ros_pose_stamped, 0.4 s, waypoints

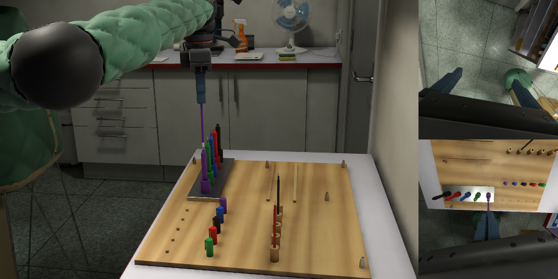R 619 -28 273, 0 0 -100, 25 -97 0, 3. L 538 692 320, 0 0 -100, 0 -100 0, 110. Base. Camera 842 -1095 555, -18 92 -34, 98 18 -4
right_pose: {position: {x: 0.6187, y: -0.0279, z: 0.2731}, orientation: {x: -0.992, y: -0.128, z: 0.002, w: 0.002}}
right_gripper: {position: 0.0026}
left_pose: {position: {x: 0.5376, y: 0.6921, z: 0.3196}, orientation: {x: 1.000, y: 0.001, z: -0.001, w: 0.000}}
left_gripper: {position: 0.1100}
base: {forward: 0.0000, left: 0.0000, turn_left: 0.000}

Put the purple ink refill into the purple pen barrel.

right_pose: {position: {x: 0.6192, y: -0.0278, z: 0.2655}, orientation: {x: -0.992, y: -0.128, z: -0.006, w: 0.003}}
right_gripper: {position: 0.0000}
left_pose: {position: {x: 0.5377, y: 0.6916, z: 0.3195}, orientation: {x: 1.000, y: 0.001, z: 0.000, w: 0.000}}
